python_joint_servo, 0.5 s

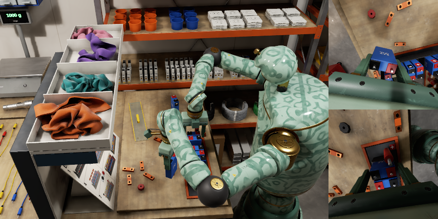R joints 113 10 -100 101 -109 97 -47, 418 18 106, 0 -1 -100, -95 -30 1, 72. L joints 105 55 -80 109 143 -125 90, 467 255 169, -1 -3 -100, -18 -98 3, 58. Torso joints 276. Base. Camera 266 1084 1077, 21 -77 -61, -97 -25 -2
right.servo_j([1.965, 0.166, -1.738, 1.769, -1.897, 1.695, -0.824])
right.gripper.move(0.072)
left.servo_j([1.829, 0.951, -1.405, 1.910, 2.487, -2.181, 1.568])
left.gripper.move(0.058)
torso.move(0.276)
base.move(0.000, 0.000, 0.000)

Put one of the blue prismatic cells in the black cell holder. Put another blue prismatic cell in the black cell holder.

right.servo_j([2.119, 0.325, -1.694, 1.725, -1.804, 1.847, -0.782])
right.gripper.move(0.078)
left.servo_j([1.895, 0.916, -1.308, 2.039, 2.809, -2.322, 1.109])
left.gripper.move(0.047)
base.move(0.000, 0.000, -0.001)
